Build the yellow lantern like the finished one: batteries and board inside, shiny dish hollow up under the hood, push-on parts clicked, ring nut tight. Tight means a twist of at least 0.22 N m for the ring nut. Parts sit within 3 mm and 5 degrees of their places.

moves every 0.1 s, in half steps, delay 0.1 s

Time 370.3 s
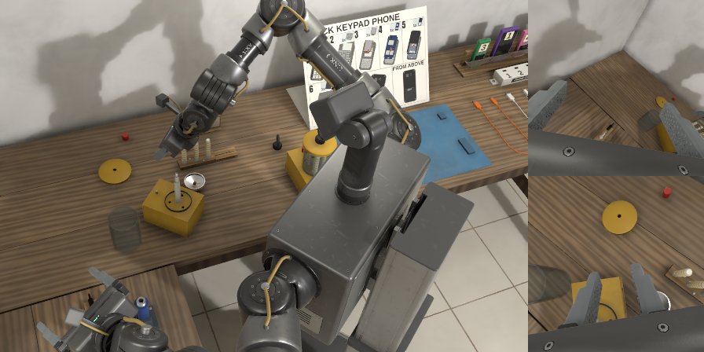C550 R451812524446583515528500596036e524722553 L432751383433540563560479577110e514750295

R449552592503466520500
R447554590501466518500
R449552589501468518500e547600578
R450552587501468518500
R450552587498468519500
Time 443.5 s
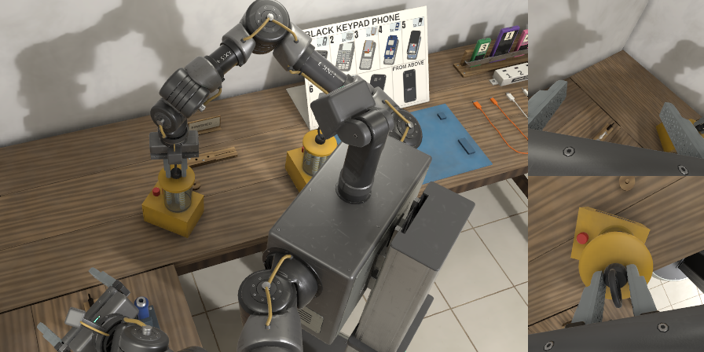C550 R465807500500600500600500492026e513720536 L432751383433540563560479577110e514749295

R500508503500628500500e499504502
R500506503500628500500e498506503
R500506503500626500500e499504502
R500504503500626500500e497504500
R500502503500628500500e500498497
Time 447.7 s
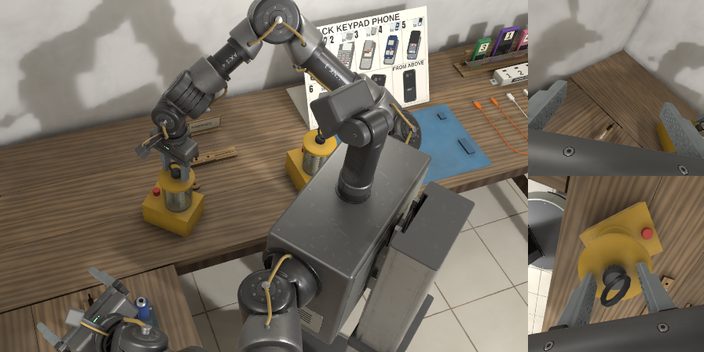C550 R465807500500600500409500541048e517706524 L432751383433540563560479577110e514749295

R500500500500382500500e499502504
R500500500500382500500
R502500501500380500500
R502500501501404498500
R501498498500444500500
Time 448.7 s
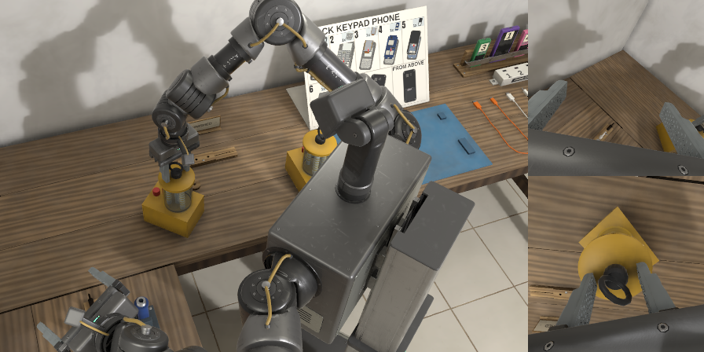C550 R465807500500600500424500436048e518704521 L432751383433540563560479577110e514749295

R500500500
hold
hold
hold
R500500500500524500500
R500502500500568500500
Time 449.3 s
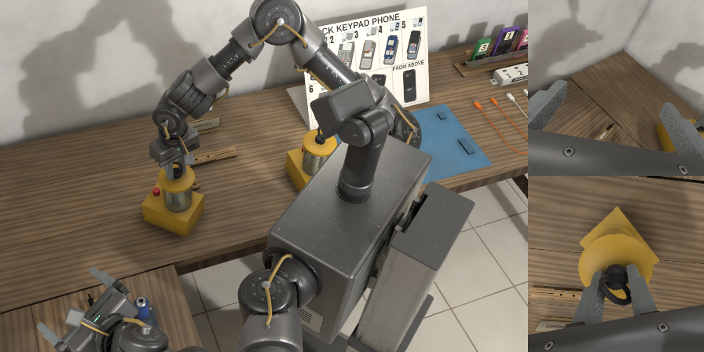C550 R465807500500600500423500436026e518704522 L432751383433540563560479577110e514749295

R500504500500604500500
R499506502500622500500
R499506502500624500500
R499506502500624500500
R500506500500624500500
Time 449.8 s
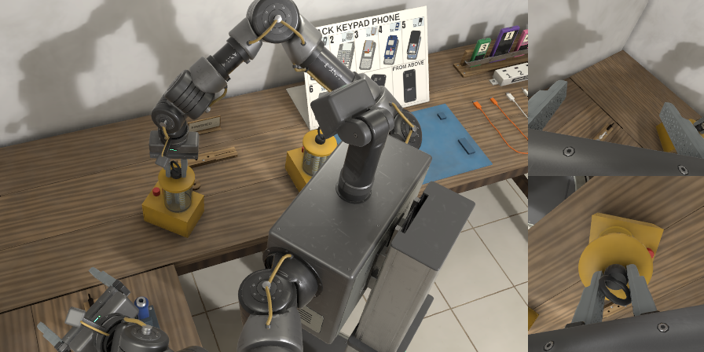C550 R465807500500600501402500518026e516709528 L432751383433540563560479577110e514749295

R500506500500624500500
R499506502500624500500e492526521
R499506502500624500500
R499506502500626500500
R499506502500626500500
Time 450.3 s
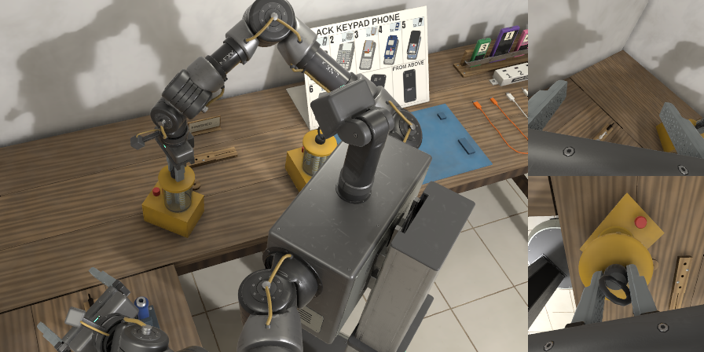C550 R465807500500600500464500593026e514715533 L432751383433540563560479577110e514749295

R499506502500626500500
R499506502502624501500e493524512
R499506502502624501500
R499506502502626501500e496512505
R499506502502626501500e498508503
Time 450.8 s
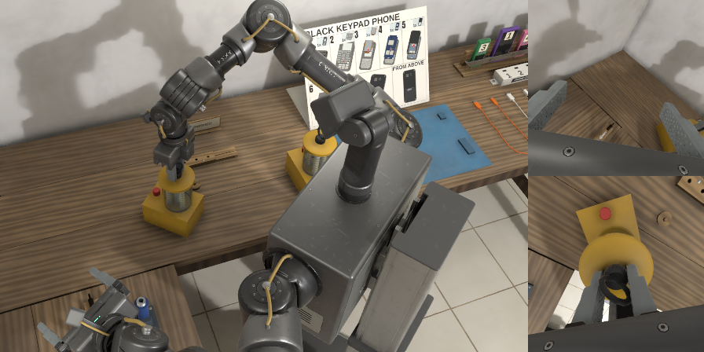C550 R465807500500600500561500579026e513721536 L432751383433540563560479577110e514749295

R499506502502626501500e500498497
R499506502502626501500e498502499
R499506502502626501500e497504500
R499508502500624500500e497504500
R499508502500624500500e498502499
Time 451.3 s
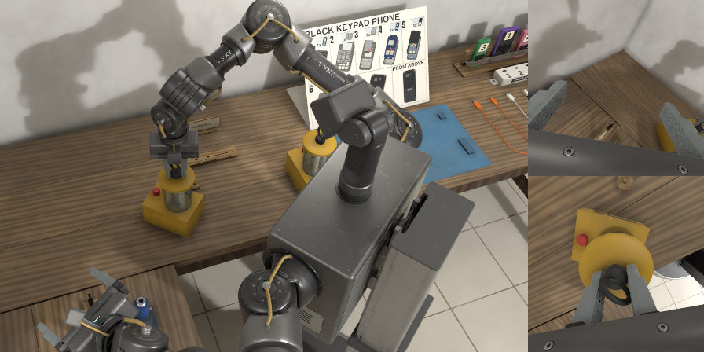C550 R465807500500600500599500488026e513721536 L432751383433540563560479577110e514749295

R499506502503626500500e500500497
R499504502501626498500e497506500
R499504502500626500500e498500499
R500502503500624500500
R502502501501600498500
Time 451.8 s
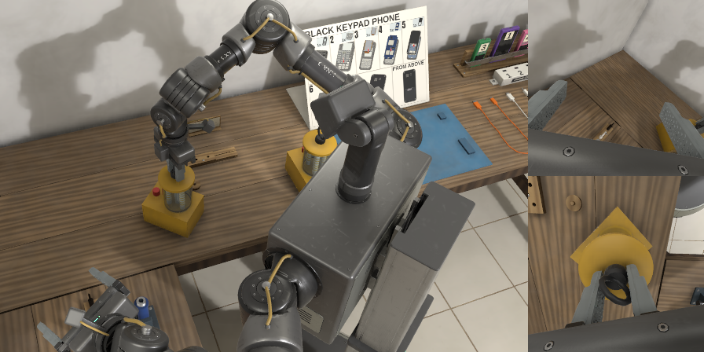C550 R465807500500600500541500409026e513721536 L432751383433540563560479577110e514749295

R502502501501556498500
hold
hold
hold
R500502500501500498522
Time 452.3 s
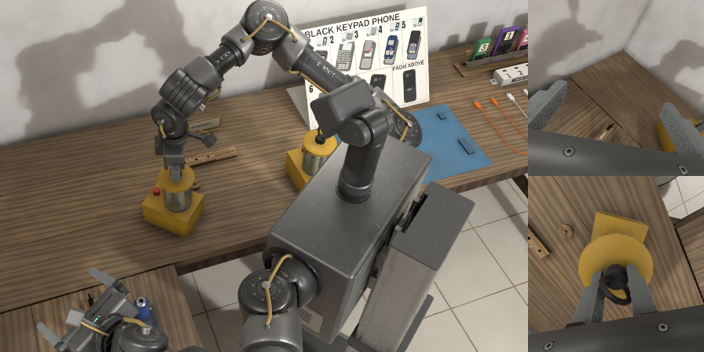C550 R465807500500600500507500400026e513722537 L432751383433540563560479577110e514749295

hold
hold
hold
hold
R502498501
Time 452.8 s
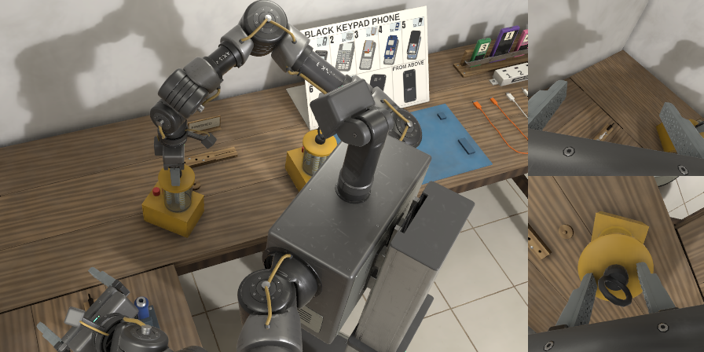C550 R465808500500600500507500400048e512723537 L432751383433540563560479577110e514749295

R502498501500476500500e505488496
R500500500500436500500
R500500500500400500500
R500500500500386500500e508476489
R500498500500384500500
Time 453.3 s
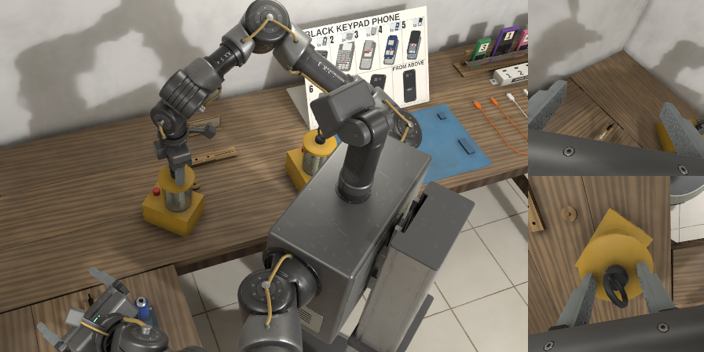C550 R465808500500600500558500418048e513719535 L432751383433540563560479577110e514749295

R500500500500384500500
R500500500498382499500e508476483
R502500501498382499500
R500498503500382500500
R500500500500382500500
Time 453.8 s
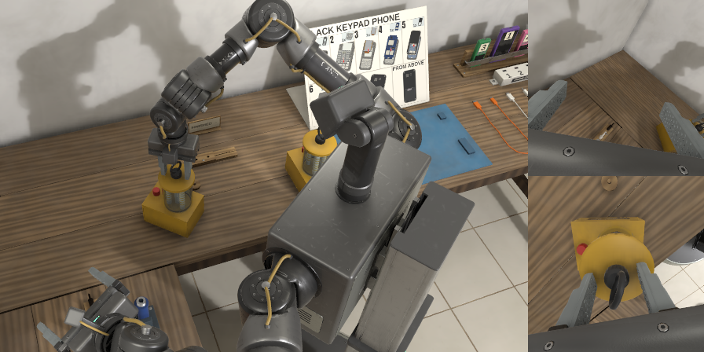C550 R465808500500600500600500502048e515713531 L432751383433540563560479577110e514749295

R500500500500384500500e507476478
R500500500500384500500
R500498500500386500500
R500500500500384500500
R502500501500382500500
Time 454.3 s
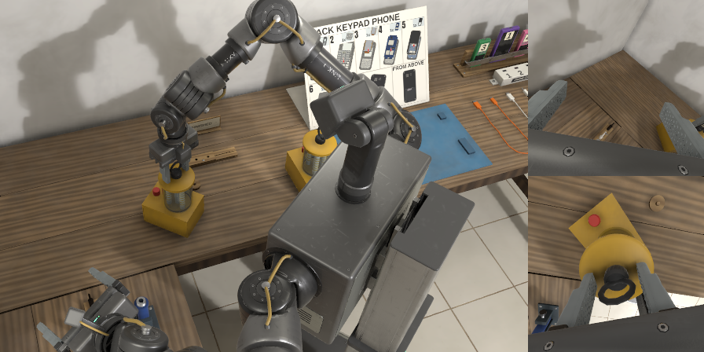C550 R465808500500600501556499583048e517708526 L432751383433540563560479577110e514749295

R502500501500382500500
R500500500500384500500e502494497
R500500500498384499500
R500500500498384499500e499502504
R499500502500384500500e502500501
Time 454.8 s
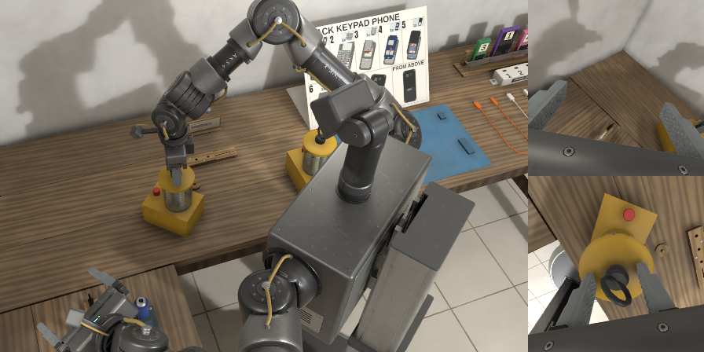C550 R465808500500600500464500593048e517706524 L432751383433540563560479577110e514749295

R500500500500384500500e500504507
R500500500500382500500
R500500500500384500500e500500503
R500500500500384500500
R502500501500406500500e499504504
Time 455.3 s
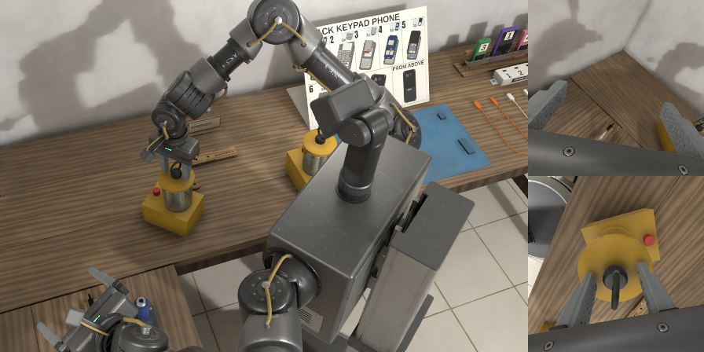C550 R465808500500600500403500524048e517706524 L432751383433540563560479577110e514749295

R502498501500446500500
hold
R500500500
hold
R500500500500500500470
hold
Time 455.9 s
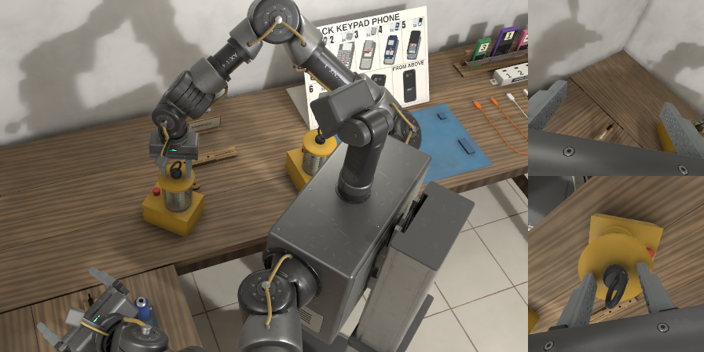C550 R465808500500600500400500500048e517706524 L432751383433540563560479577110e514749295

hold
hold
hold
hold
R500500500500508500500
R500502500500544500500
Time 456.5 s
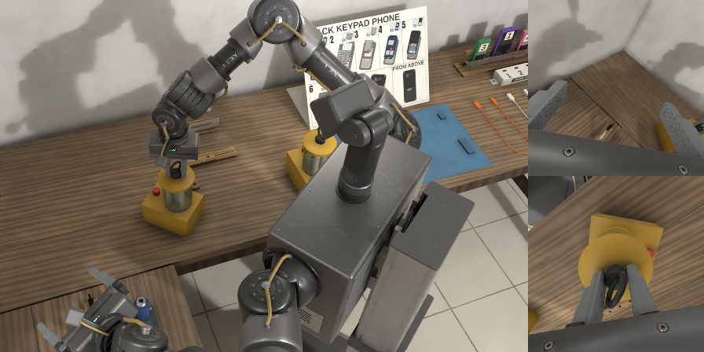C550 R465808500500600500400500500026e517706524 L432751383433540563560479577110e514749295

R500504500500584500500
R500504500500610500500
R500506500500616500500
R500506500500618500500
R500506500500618500500
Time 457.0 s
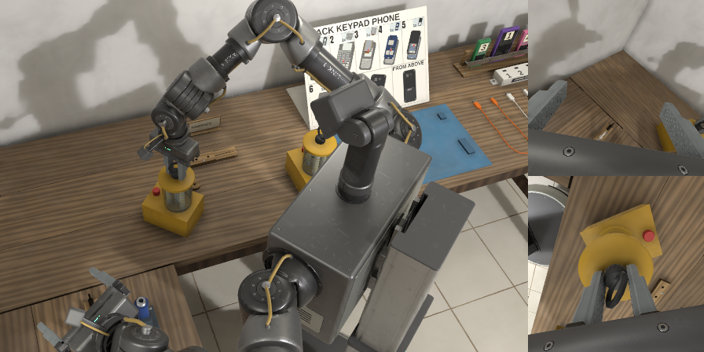C550 R465808500500600501426500567026e516711529 L432751383433540563560479577110e514749295

R500506500499618502500e493524520
R500506500499620502500
R500506500500620500500
R499506502500618500500
R499506502500618500500
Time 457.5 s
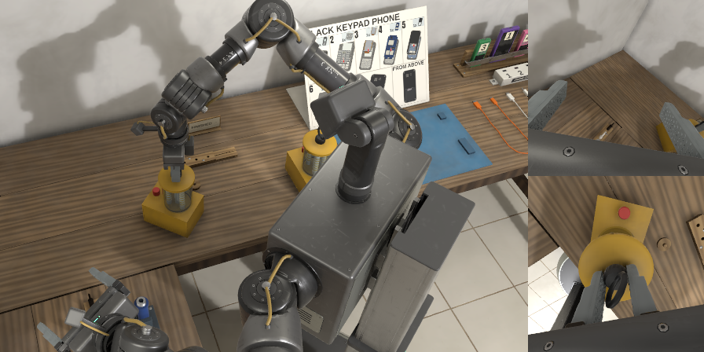C550 R465808500500600500514500599026e514717534 L432751383433540563560479577110e514749295

R499506502500620500500
R499506502500618500500e493524512
R499506502502620501500e496510505
R499506502502618501500e499504502
R499506502502620501500e498500499
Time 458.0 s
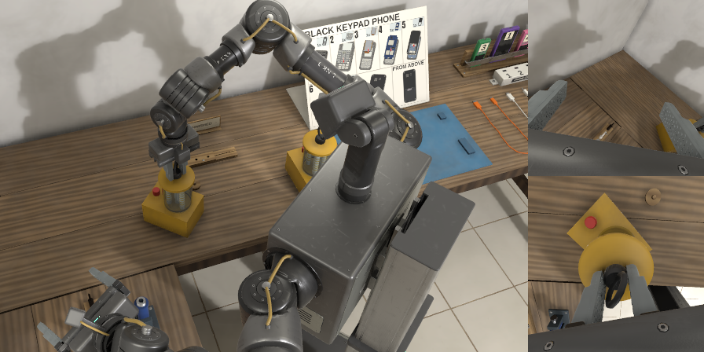C550 R465808500500600500590500544026e513721536 L432751383433540563560479577110e514749295

R499506502500620500500e500502500
R500508503500620500500e499504502
R500508503502618501500e498502499
R500506503500618500500e496506502
R500506503500620500500e498500499
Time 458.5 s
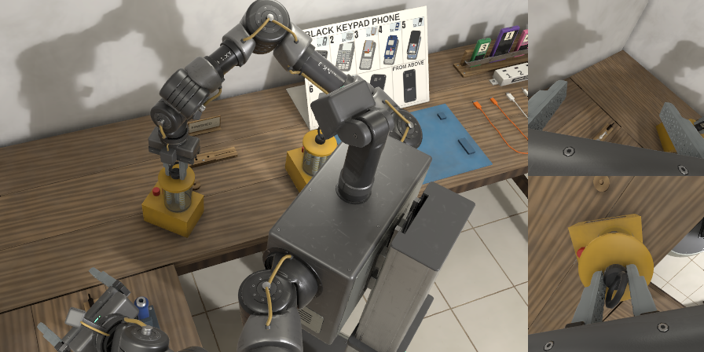C550 R465808500500600500587500451026e513721536 L432751383433540563560479577110e514749295

R502504501500620500500
R502502501500618500500e500500497
R502502501501612498500e500498497
R500502500500576500500
hold
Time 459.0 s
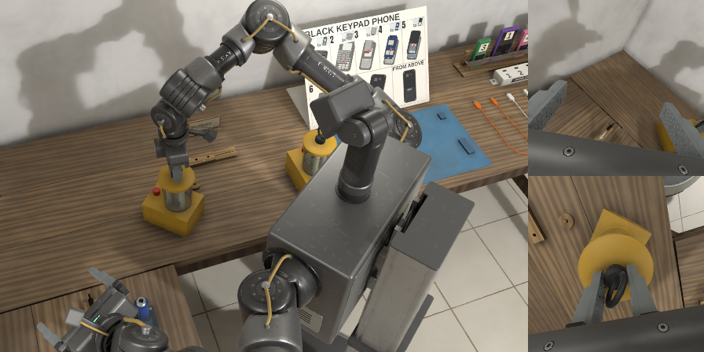C550 R465808500500600500511500401026e513721536 L432751383433540563560479577110e514749295

hold
hold
R500502500501500498522
hold
hold
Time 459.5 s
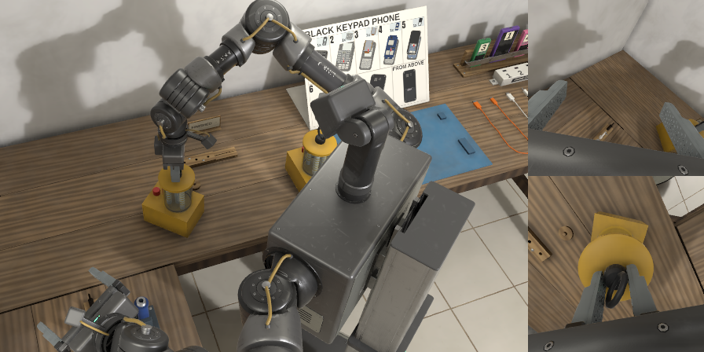C550 R465808500500600500503500400030e513721536 L432751383433540563560479577110e514749295

hold
hold
R502498501
R502498501500492500500
R500500500500454500500
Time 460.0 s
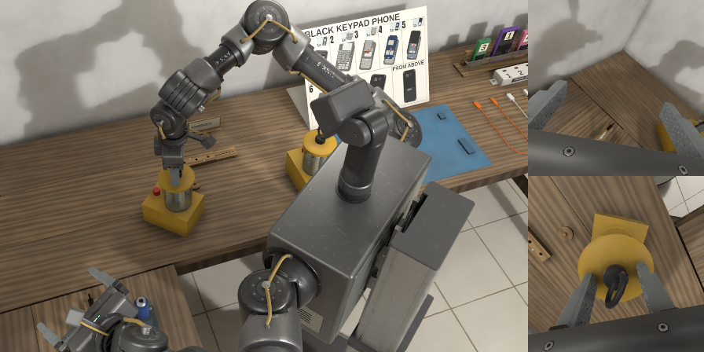C550 R465808500500600500505500400048e513721536 L432751383433540563560479577110e514749295

R500500500500412500500
R500500500500382500500e510474487
R500498500499374502500
R500500500500374500500
R502500501500374500500e509472482
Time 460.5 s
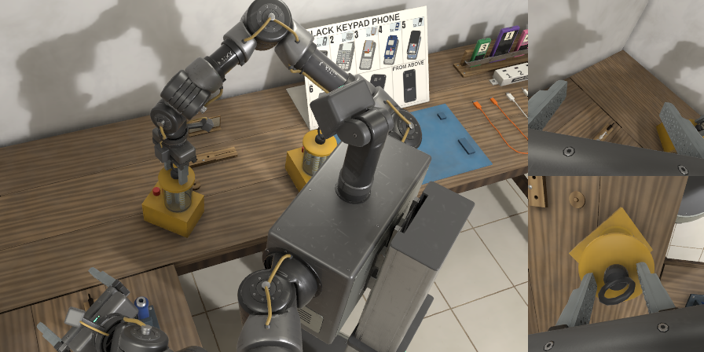C550 R465808500500600500580500440048e514716533 L432751383433540563560479577110e514749295

R502500501500374500500
R500498500500376500500
R500498500500374500500e508474476
R500500500500374500500
R500500500500374500500
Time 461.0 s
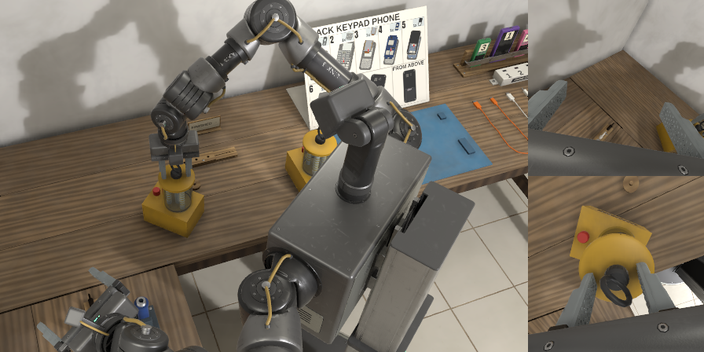C550 R465808500500600500593500538048e516710528 L432751383433540563560479577110e514749295

R500500500500374500500
R500500500500374500500
R500500500500376500500e504490488
R500500500500376500500e501498498
R500500500500376500500
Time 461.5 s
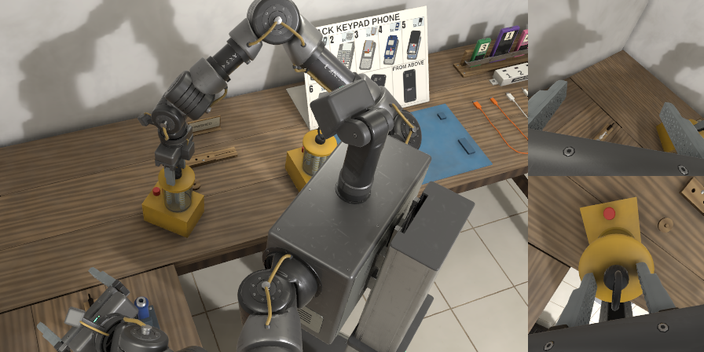C550 R465808500500600501515500599048e517707524 L432751383433540563560479577110e514749295

R502500501498374499500e499500502
R502500501500374500500e499502504
R500500500500376500500e499504504
R499500502500376500500e499502502
R500498500500374500500e500500500
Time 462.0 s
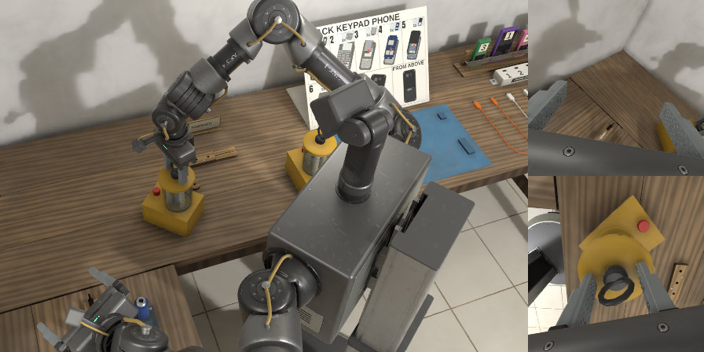C550 R465808500500600500423500563048e517707524 L432751383433540563560479577110e514749295

R500500500500374500500e499500502
R500500500500374500500e499502502
R500500500500376500500
R500500500500374500500e504492488
R502500501501382498500
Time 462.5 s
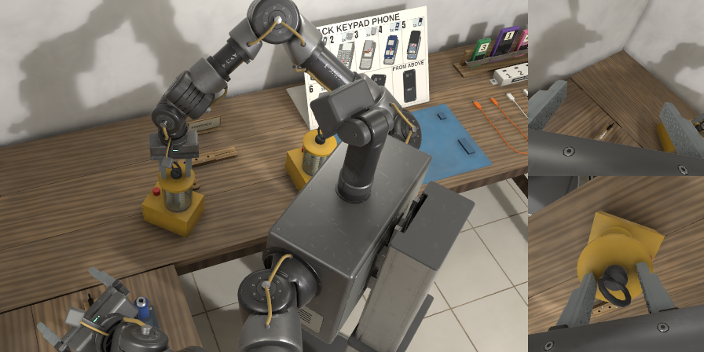C550 R465808500500600500406500466048e517706524 L432751383433540563560479577110e514749295

R503500500501420498500
R500498500500464500500
hold
hold
hold
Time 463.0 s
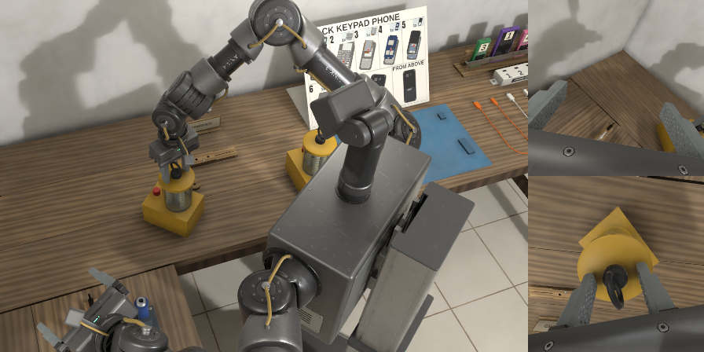C550 R465808500500600500424500435048e518705522 L432751383433540563560479577110e514749295

R502500501500500500470
hold
hold
R500500500
hold
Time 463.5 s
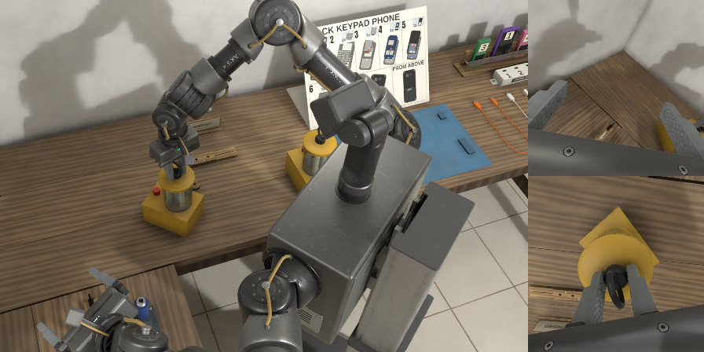C550 R465808500500600500424500435026e518705522 L432751383433540563560479577110e514749295

hold
R500500500500524500500
R500502500500568500504
R500504500500606500500
R500506500500622500500
R500506500500624500500
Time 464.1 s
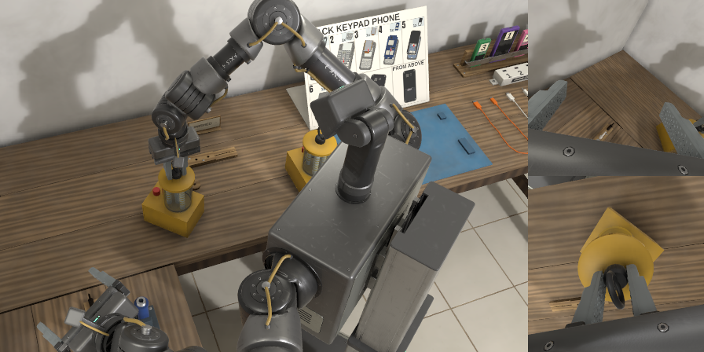C550 R465808500500600500403500476026e517708525 L432751383433540563560479577110e514749295

R500506500500626500500
R500506500500624500500
R500506500499626502500e492524521
R500506500499626502500
R500506500499624502500
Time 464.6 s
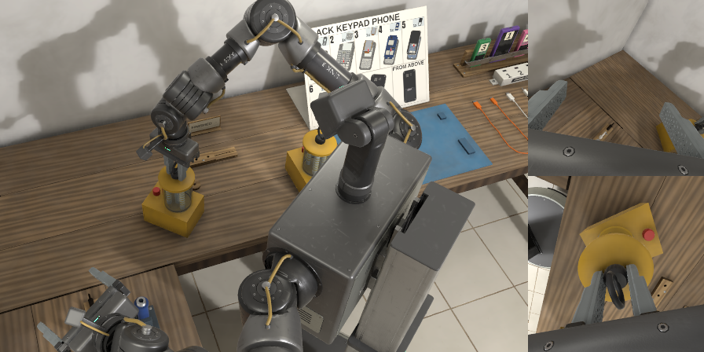C550 R465808500500600500430500571026e515713531 L432751383433540563560479577110e514749295

R500506500500624500500
R499506502500626500500
R499506502500626500500
R499506502500626500500
R499506502500626500500e492526511
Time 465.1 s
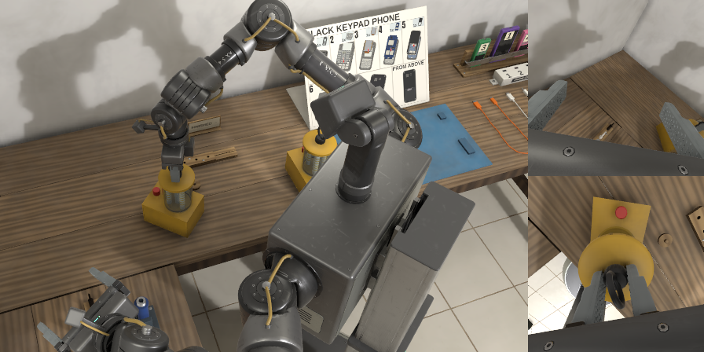C550 R465808500500600500524500597026e513720535 L432751383433540563560479577110e514749295

R499506502500626500500e496510502
R499506502500626500500e497506500
R499506502500626500500e498500499
R499506502500626500500e497504500
R499506502500626500500e497504500
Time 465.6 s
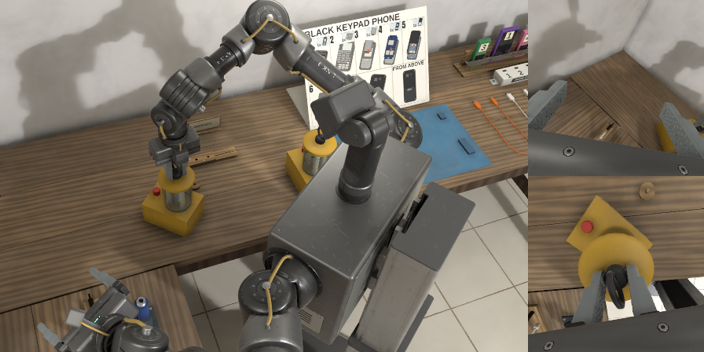C550 R465808500500600500596500529026e513721536 L432751383433540563560479577110e514749295

R499506502500624500500e497504500
R499508502500624500500e498502499
R499506502500624500500e498502499
R499504502500626500500e499506502
R500504503500626500500e500502500
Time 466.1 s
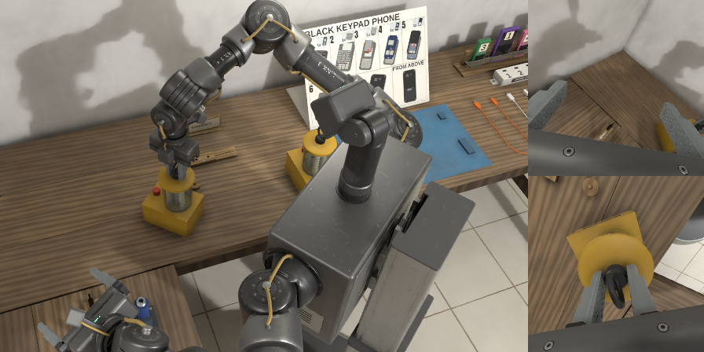C550 R465808500500600500575500434026e513721536 L432751383433540563560479577110e514749295

R502502501500626500500
R502502501500602500500
R500502500500558500500
hold
hold
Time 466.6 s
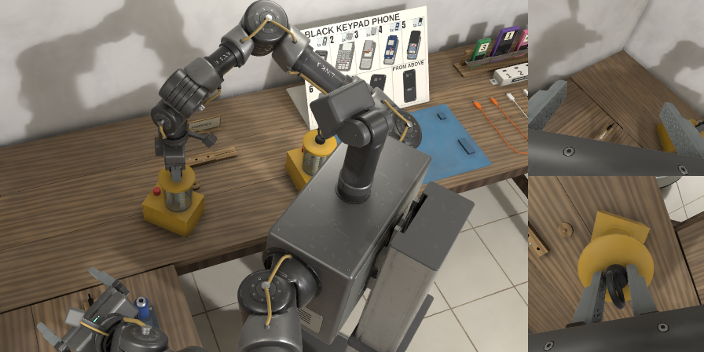C550 R465808500500600500508500400026e512723537 L432751383433540563560479577110e514749295

hold
R500502500500500500522
hold
hold
hold
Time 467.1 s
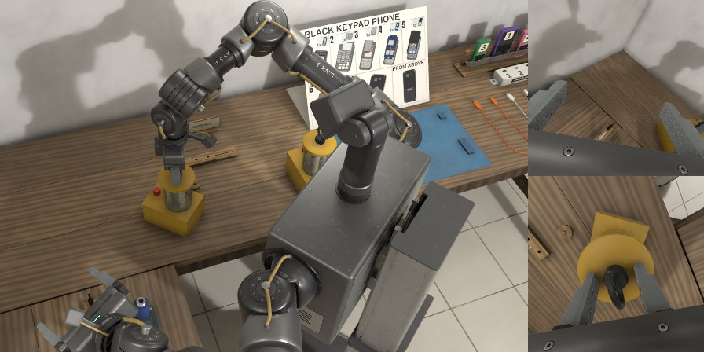C550 R465808500500600500507500400048e512723537 L432751383433540563560479577110e514749295

R500498500500492500500e502490494
R500498500500454500500e504482491
R499498502500412500500
R500500500500386500500
R502500501500380500500
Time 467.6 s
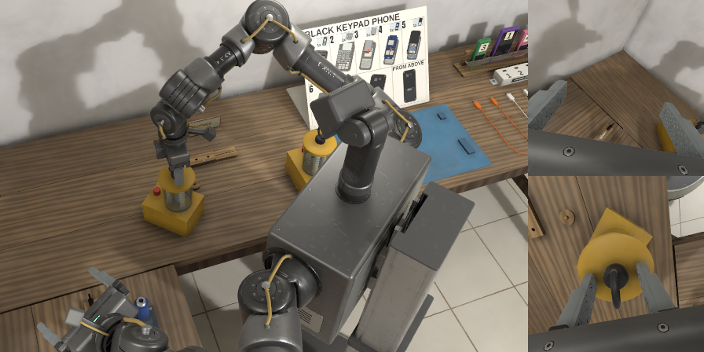C550 R465808500500600500552500414048e513720535 L432751383433540563560479577110e514749295

R500500500500378500500e508472483
R500500500500376500500
R500500500500378500500
R502500501500378500500
R502500501500378500500e508472479
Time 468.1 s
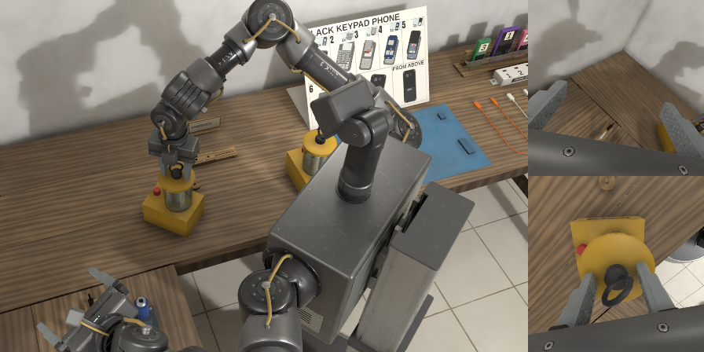C550 R465808500500600500600500498048e515714532 L432751383433540563560479577110e514749295

R502500501500378500500
R500498500500378500500
R500498500500378500500
R500500500500378500500e508476476
R500500500500378500500
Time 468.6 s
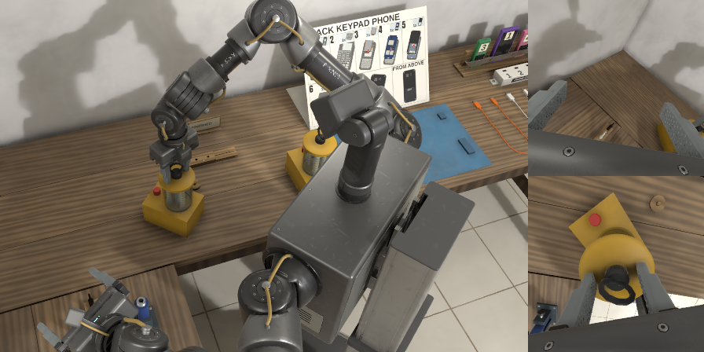C550 R465808500500600500555500584048e516708526 L432751383433540563560479577110e514749295

R500500500500380500500e504490488
R500498500498378499500e502500501
R500500500498378499500
R500500503500378500500e500502503
R500500500500378500500
